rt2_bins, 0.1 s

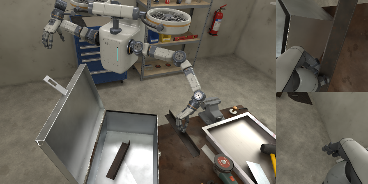R 321 -253 1290, 0 0 -100, 100 0 0, 96, tips 15 -12 123, 21 106 124, 4 106 125, -13 107 122, -28 104 102. L 315 612 953, 43 37 -82, -35 91 23, 0, tips 17 -43 124, 21 -57 127, 3 -53 125, -13 -47 121, -27 -50 110. Camera 1123 612 1815, -73 -28 -63, -41 91 7

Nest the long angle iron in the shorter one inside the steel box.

0 128 128 128 128 128 128 0 128 128 128 128 128 128 128 128 128 128 128 128 128 128 128 131 124 146 128 128 124 255 128 128 128 128 128 128 128 128 128 128 128 128 128 128 128
